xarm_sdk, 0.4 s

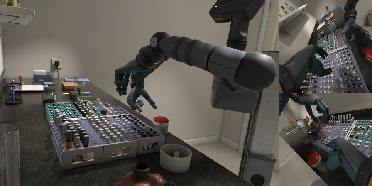R 365 102 86, -73 37 -58, 44 90 1, 53, tips 15 1 124, 15 93 126, 6 44 74, -10 40 66, -22 39 59. L 394 268 169, 14 -7 -99, -87 47 -16, 44, tips 15 -16 125, 23 -75 126, 6 -75 125, -10 -40 66, -21 -39 60. Camera 153 969 332, 27 -94 -20, -95 -29 8
right.set_servo_cartesian([365.2, 101.7, 86.3, 178.9, -54.8, 154.8])
right.set_gripper_position(468)
right.move_thumb(15.1, 0.7, 124.3)
right.move_index(15.0, 93.3, 125.5)
right.move_middle(6.2, 43.6, 74.4)
right.move_ring(-9.7, 39.8, 66.0)
right.move_little(-21.7, 39.0, 59.2)
left.set_servo_cartesian([393.9, 268.0, 168.8, -171.0, 0.6, -118.6])
left.set_gripper_position(389)
left.move_thumb(15.0, -16.2, 124.5)
left.move_index(23.4, -75.2, 125.5)
left.move_middle(6.1, -75.1, 125.4)
left.move_ring(-9.9, -40.3, 65.9)
left.move_little(-21.5, -38.9, 59.9)

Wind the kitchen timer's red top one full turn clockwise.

right.set_servo_cartesian([356.2, 102.1, 63.1, 179.3, -53.8, 156.5])
right.set_gripper_position(471)
right.move_thumb(15.0, 0.4, 124.3)
right.move_index(15.1, 93.7, 125.6)
right.move_middle(6.3, 43.6, 74.3)
right.move_ring(-9.8, 39.7, 66.0)
right.move_little(-21.4, 39.1, 58.9)
left.set_servo_cartesian([330.3, 179.5, 163.0, -176.6, 0.4, -146.1])
left.set_gripper_position(350)
left.move_thumb(15.0, -17.6, 123.6)
left.move_index(23.4, -73.7, 125.6)
left.move_middle(6.1, -72.1, 125.4)
left.move_little(-21.7, -38.8, 59.8)
